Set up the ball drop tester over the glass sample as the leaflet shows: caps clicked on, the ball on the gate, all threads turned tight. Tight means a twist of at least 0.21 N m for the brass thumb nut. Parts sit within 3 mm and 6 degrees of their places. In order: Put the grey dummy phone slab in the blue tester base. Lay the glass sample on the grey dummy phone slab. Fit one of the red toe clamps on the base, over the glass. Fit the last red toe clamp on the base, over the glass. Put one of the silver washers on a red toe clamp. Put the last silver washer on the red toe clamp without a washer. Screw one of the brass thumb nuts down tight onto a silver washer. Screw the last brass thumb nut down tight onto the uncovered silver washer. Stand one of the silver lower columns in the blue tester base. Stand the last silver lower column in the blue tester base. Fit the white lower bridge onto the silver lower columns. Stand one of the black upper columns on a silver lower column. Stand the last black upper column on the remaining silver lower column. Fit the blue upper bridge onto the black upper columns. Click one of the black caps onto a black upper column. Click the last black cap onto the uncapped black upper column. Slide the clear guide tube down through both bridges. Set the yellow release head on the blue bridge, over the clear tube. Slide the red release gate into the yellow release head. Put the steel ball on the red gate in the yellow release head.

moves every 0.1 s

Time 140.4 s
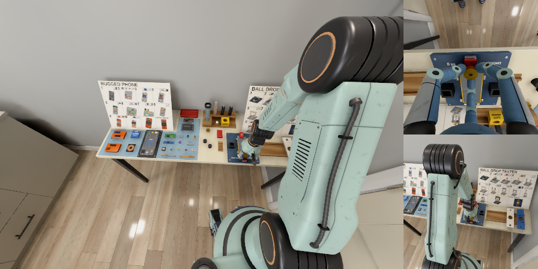C557 R565672325500600501419499558021t500482646i517508646m485510645e560527298

R500499500500557500500
R500499500500558500500i472487482m523482483
R500499500500558500500
R500499500500557500500
R500499500500556500500
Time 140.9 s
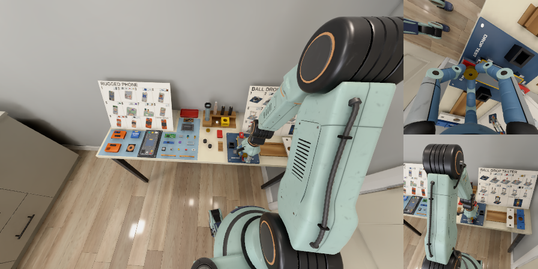C557 R566672325501600501524499597021t500481646i517508646m485510645e560527298

R500499500500557501500
R500499500501556500500
R500499500500550500500
R500499500500544500500
R500499500500537500500
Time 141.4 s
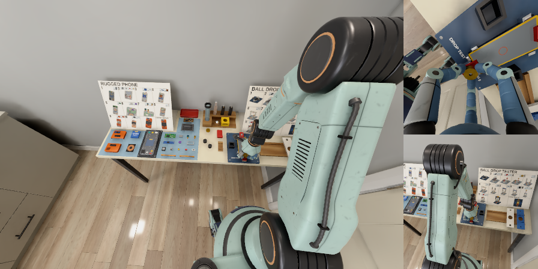C557 R566672325500600501591500542021t500481646i517508646m485510645e560527298

R500499500501531500500i471489482m522481483
R500499500500529500500
R500499501500529500500m521479483
R500499500500529500500
R500499500500529500500i470491481m521478482
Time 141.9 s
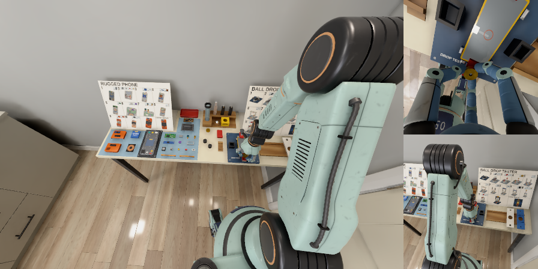C557 R565672325500600501598500479021t500482646i517506646m486511645e560527298

R500499500500529500500
R500499500500529500500
R500499500500529500500i469493481m520477482
R500499500500527500500
R500499500500517500500
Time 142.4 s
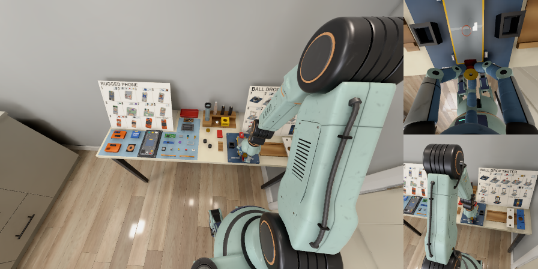C557 R565672325500600501574501433021t500482646i518506646m486512645e560527298

Rt501522488i468495481m519475482
hold
Rt501522488i467496481m518473482
hold
Rt501522488i467497481
hold
R501498500t501522488i467498481m518472481
hold
